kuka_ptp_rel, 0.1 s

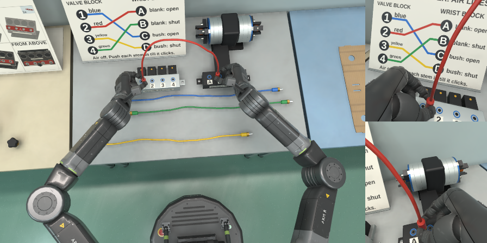R joints 81 31 -70 78 46 -55 94, 707 -105 947, 30 58 -76, 88 -47 -2, 3, tips 16 34 124, 17 58 126, 7 45 62, -10 44 55, -22 42 51. L joints 100 40 -103 81 58 -37 102, 704 175 950, 32 -57 -76, -88 -47 -1, 2, tips 16 -35 124, 16 -59 126, 6 -45 62, -10 -43 55, -22 -42 51. Torso joints 236. Base. Camera 322 61 1949, 22 -2 -98, -7 -100 0

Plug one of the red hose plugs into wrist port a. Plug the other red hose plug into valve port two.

R: PTP_REL {A1 -0.70, A2 -0.84, A3 0.10, A4 -0.52, A5 -1.75, A6 1.19, A7 1.11}
R: GRIP(0.4)
L: PTP_REL {A1 -0.59, A2 -1.12, A3 0.30, A4 -0.72, A5 -1.55, A6 -0.02, A7 1.07}
L: GRIP(0.0)
